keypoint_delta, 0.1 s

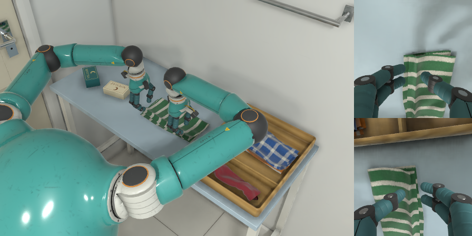R 26 898 926, 11 99 12, -65 17 -74, 24, tips 0 -21 146, 12 20 146, -12 20 147. L -117 898 1051, 12 98 13, 65 -17 74, 24, tips 0 21 145, 12 -20 147, -12 -20 147. Base. Camera 966, 1 68 73, 100 -1 0

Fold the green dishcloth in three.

R505500507494503494500500501t500500500i500500501m500500500 L506500506500501501494501494t500500500i500500500m500499500 B500500500
